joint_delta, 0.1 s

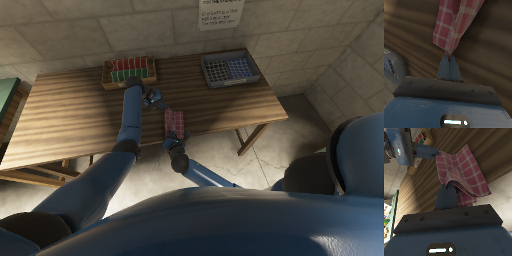R joints -50 -12 112 -44 -56 -90, 456 30 80, 87 13 -48, -18 -81 -56, 3. L joints -7 35 66 29 -96 12, 632 38 75, 0 -48 -87, 0 87 -48, 4. Torso joints 682. Base. Camera 94 -12 770, 47 -9 -88, -19 -98 0

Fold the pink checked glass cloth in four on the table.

R494509478506505430499 L525490484540519467497 B500500500
